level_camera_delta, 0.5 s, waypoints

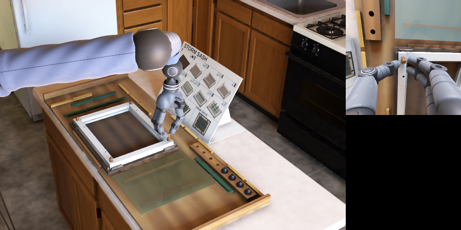R -10 1064 1527, -6 99 -12, -85 -11 -51, 17, tips 0 -20 176, 15 19 179, -15 18 178. Base. Camera 1150, 0 54 84, 100 -1 0

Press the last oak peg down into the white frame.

R484483481519499479500t500500500i500500500m500500500 B500500500
